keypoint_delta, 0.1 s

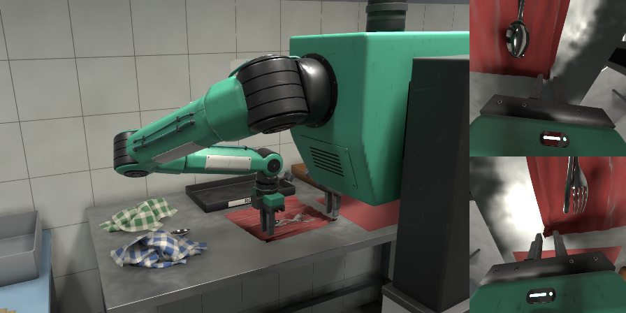R 304 526 1194, 0 100 -1, -49 1 87, 23. L 84 526 1072, 0 100 1, 48 0 -88, 20. Base. Camera 567, -1 27 96, 100 3 0

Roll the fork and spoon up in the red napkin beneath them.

R501513500499500500499500500 L500513499501500499501500499 B500500500
